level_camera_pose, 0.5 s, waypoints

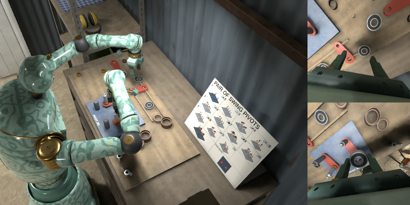R -175 1075 889, 0 100 0, 15 0 -99, 51. L -113 1128 1215, -1 100 -1, 35 1 94, 70. Base. Camera 1233, -1 75 66, 100 1 0
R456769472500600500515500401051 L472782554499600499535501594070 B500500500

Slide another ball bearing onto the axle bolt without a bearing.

R449772477500600500515500401041 L475793559500600500537500593070
